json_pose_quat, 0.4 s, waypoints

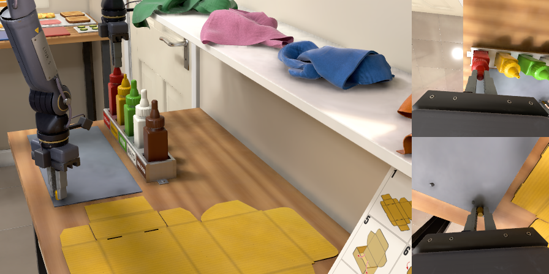R 338 -198 22, -1 0 -100, 50 -87 0, 14. L 588 205 199, 1 0 -100, 0 -100 0, 14. Base. Camera 160 -1517 678, 35 86 -37, 93 -38 0
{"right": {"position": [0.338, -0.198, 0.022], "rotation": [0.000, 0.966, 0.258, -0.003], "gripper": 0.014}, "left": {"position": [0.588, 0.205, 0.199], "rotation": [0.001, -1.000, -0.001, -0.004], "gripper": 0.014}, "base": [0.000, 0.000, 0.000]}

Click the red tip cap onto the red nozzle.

{"right": {"position": [0.340, -0.194, 0.061], "rotation": [0.000, 0.967, 0.253, -0.003], "gripper": 0.000}, "left": {"position": [0.588, 0.205, 0.188], "rotation": [0.000, -1.000, 0.000, -0.003], "gripper": 0.028}}
